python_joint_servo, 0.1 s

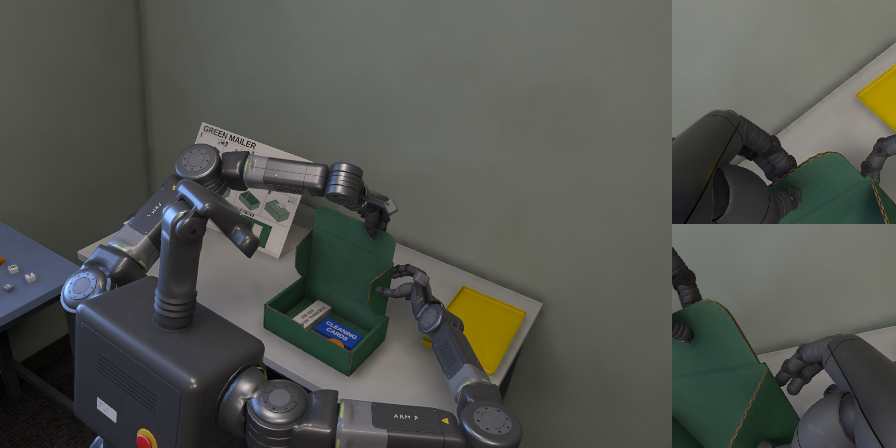R joints 100 61 -96 104 124 -9 32, 579 -127 192, 7 92 -40, 99 0 17, 50, tips 14 15 124, 23 79 125, 6 79 126, -10 40 66, -21 40 59. L joints 129 5 -95 75 75 -79 73, 592 -65 291, 18 -1 -98, -98 1 -18, 0, tips 16 -41 123, 24 -53 124, 8 -52 125, -10 -43 56, -22 -42 51. Torso joints 191. Base. Camera -464 -601 1016, 73 45 -52, 57 -81 10
right.servo_j([1.746, 1.063, -1.676, 1.813, 2.168, -0.161, 0.555])
right.gripper.move(0.050)
right.move_thumb(0.014, 0.015, 0.124)
right.move_index(0.023, 0.079, 0.125)
right.move_middle(0.006, 0.079, 0.126)
right.move_ring(-0.010, 0.040, 0.066)
right.move_little(-0.021, 0.040, 0.059)
left.servo_j([2.250, 0.086, -1.659, 1.316, 1.312, -1.381, 1.267])
left.gripper.move(0.000)
left.move_thumb(0.016, -0.041, 0.123)
left.move_index(0.024, -0.053, 0.124)
left.move_middle(0.008, -0.052, 0.125)
left.move_ring(-0.010, -0.043, 0.056)
left.move_little(-0.022, -0.042, 0.051)
torso.move(0.191)
base.move(0.000, 0.000, 0.000)

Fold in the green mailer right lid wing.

right.servo_j([1.771, 1.052, -1.706, 1.815, 2.152, -0.143, 0.582])
right.gripper.move(0.054)
right.move_thumb(0.015, 0.011, 0.125)
right.move_index(0.023, 0.079, 0.126)
right.move_little(-0.021, 0.040, 0.060)
left.servo_j([2.243, 0.084, -1.666, 1.320, 1.309, -1.379, 1.273])
left.move_thumb(0.019, -0.068, 0.109)
left.move_index(0.021, -0.041, 0.119)
left.move_middle(0.004, -0.037, 0.116)
left.move_ring(-0.011, -0.043, 0.056)
